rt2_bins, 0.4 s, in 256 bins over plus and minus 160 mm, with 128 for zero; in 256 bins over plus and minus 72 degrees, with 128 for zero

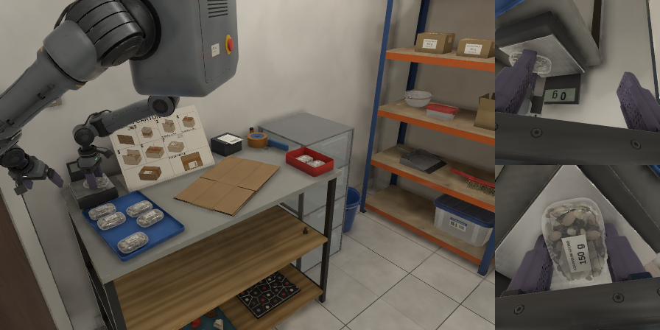R 552 -186 63, 0 0 -100, -28 96 0, 55. L 587 10 163, 18 -55 -82, 95 31 0, 94. Base. Camera -379 809 714, 25 -86 -44, -96 -26 -3

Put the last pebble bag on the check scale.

0 128 128 125 128 128 128 48 128 128 128 128 128 128 0 128 128 128
